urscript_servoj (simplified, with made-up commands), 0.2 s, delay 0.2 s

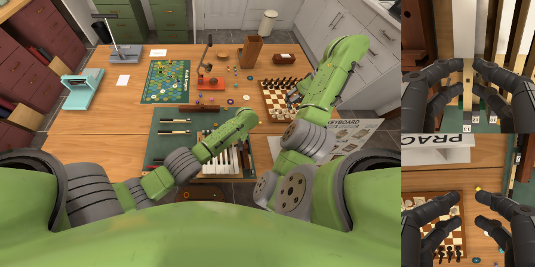R joints 30 11 88 16 116 153 -3, 504 -441 1063, 0 0 -100, 1 100 0, 17, tips 18 -17 146, 18 17 147, -18 16 147, -18 -16 147. L joints -51 4 66 24 38 -115 -1, 391 -183 865, 0 0 -100, 0 100 0, 7, tips 18 11 146, 18 -12 146, -18 -11 146, -18 11 146. Torso joints 739. Base. Head 0 63. Camera 97 -3 1565, 45 0 -89, 0 -100 0
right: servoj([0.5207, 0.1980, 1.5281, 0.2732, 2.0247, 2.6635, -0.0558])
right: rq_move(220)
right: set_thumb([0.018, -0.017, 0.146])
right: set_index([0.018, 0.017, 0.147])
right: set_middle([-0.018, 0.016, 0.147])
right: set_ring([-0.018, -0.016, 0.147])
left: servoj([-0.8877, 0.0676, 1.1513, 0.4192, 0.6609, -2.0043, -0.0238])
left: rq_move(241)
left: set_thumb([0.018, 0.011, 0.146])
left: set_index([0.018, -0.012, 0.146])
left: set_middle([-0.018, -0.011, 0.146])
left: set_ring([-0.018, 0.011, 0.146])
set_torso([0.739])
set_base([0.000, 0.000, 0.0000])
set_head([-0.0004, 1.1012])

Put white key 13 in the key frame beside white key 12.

right: set_index([0.018, 0.016, 0.147])
left: servoj([-0.8931, 0.0597, 1.1487, 0.4274, 0.6471, -1.9935, -0.0243])
left: rq_move(255)
left: set_thumb([0.018, -0.004, 0.139])
left: set_index([0.018, 0.010, 0.135])
left: set_middle([-0.018, 0.013, 0.134])
left: set_ring([-0.018, -0.011, 0.135])
set_base([0.000, 0.000, 0.0002])
set_head([-0.0001, 1.0983])
